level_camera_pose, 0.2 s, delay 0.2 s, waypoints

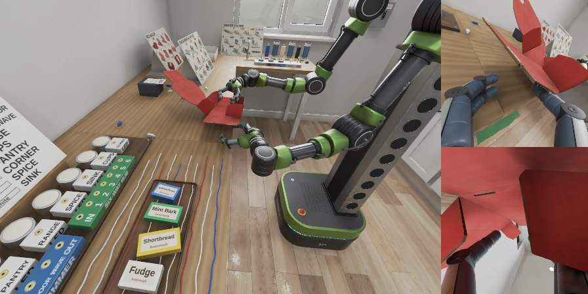R 49 436 968, -37 24 -90, 92 1 -38, 45, tips 0 -31 145, 12 31 146, -12 30 146. L 54 448 672, -64 27 72, 63 -36 69, 55, tips 0 37 146, 12 -35 147, -12 -35 147. Base. Camera 506, 2 62 79, 100 -4 0
R512609492463524410592501462045t500500500i500500500m500500500 L514612418436527572563464569055t500500500i500500500m500500500 B500500500

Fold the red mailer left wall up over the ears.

Rt500501500i500499500 L515614418435527571562464570055i500499500m500499500 B499500500
